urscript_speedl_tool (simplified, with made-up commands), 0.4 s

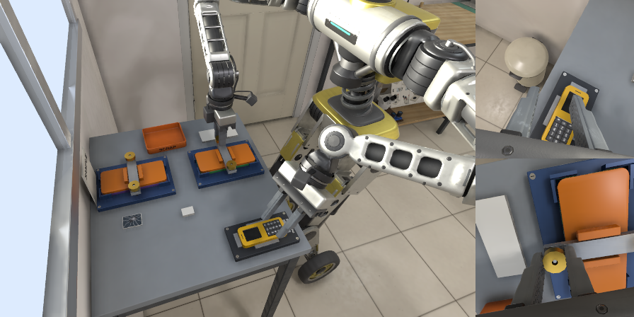R -19 593 655, 0 100 0, 38 0 -93, 25. L 106 526 328, -47 82 -32, -57 -1 82, 38. Base. Camera 650, 4 72 69, 100 -6 0

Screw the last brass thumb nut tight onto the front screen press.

right: speedl(in_tool([0.000, -0.001, 0.001, 0.02, 0.00, 2.24]), a=5)
right: rq_move(255)
left: speedl(in_tool([0.000, 0.000, 0.000, 0.00, 0.00, 0.00]), a=5)
left: rq_move(167)
set_base([0.000, 0.000, 0.000])
